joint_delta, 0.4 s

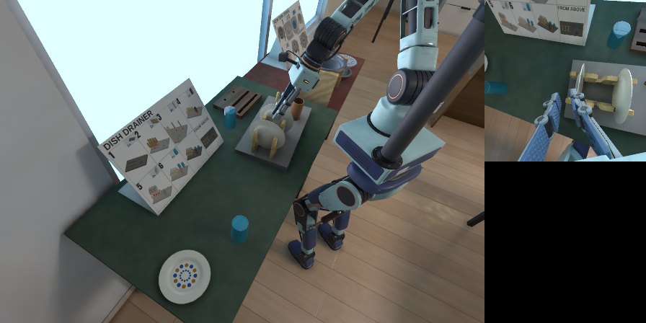R joints 30 44 101 139 115 -42 51, 234 331 243, 9 39 -92, 88 -46 -11, 20. Torso joints 404. Base. Camera -308 780 796, 55 -33 -77, -46 -89 4

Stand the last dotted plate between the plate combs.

R282435395486385558560500
